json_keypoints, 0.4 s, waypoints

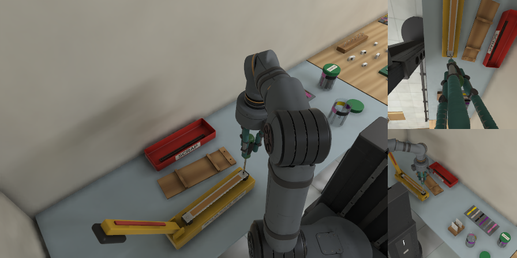R 18 -344 226, 0 -1 -100, 76 -65 1, 31. Base. Camera 452 -4 924, -38 -54 -75, -80 60 -4
{"arm": {"points": [18.1, -342.8, 346.2, -1.2, -327.3, 226.0, 37.3, -360.2, 226.3]}, "base": [0.0, 0.0, 0.000]}

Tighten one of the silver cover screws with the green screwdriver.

{"arm": {"points": [16.7, -342.3, 350.6, -3.1, -342.6, 230.6, 36.6, -341.7, 230.6]}, "base": [-0.1, 0.0, 0.000]}
